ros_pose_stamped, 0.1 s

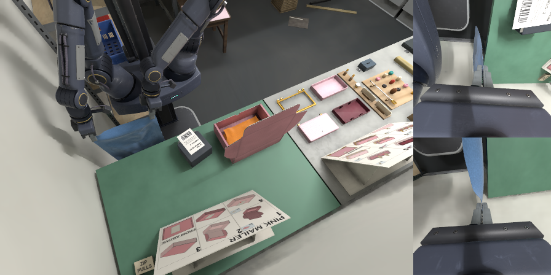R 297 -326 996, 10 -20 -97, 100 1 10, 2. L 301 -76 998, 12 -29 -95, 99 3 11, 2. Base. Camera 855 -50 1754, -42 17 -89, 42 90 -3
right_pose: {position: {x: 0.2969, y: -0.3256, z: 0.9965}, orientation: {x: 0.702, y: 0.703, z: -0.037, w: 0.106}}
right_gripper: {position: 0.0018}
left_pose: {position: {x: 0.3014, y: -0.0756, z: 0.9980}, orientation: {x: 0.695, y: 0.701, z: -0.065, w: 0.147}}
left_gripper: {position: 0.0017}
base: {forward: 0.0000, left: 0.0000, turn_left: 0.000}

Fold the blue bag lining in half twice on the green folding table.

right_pose: {position: {x: 0.3219, y: -0.3253, z: 0.9664}, orientation: {x: 0.703, y: 0.702, z: -0.030, w: 0.111}}
right_gripper: {position: 0.0024}
left_pose: {position: {x: 0.3273, y: -0.0753, z: 0.9674}, orientation: {x: 0.697, y: 0.697, z: -0.066, w: 0.156}}
left_gripper: {position: 0.0004}
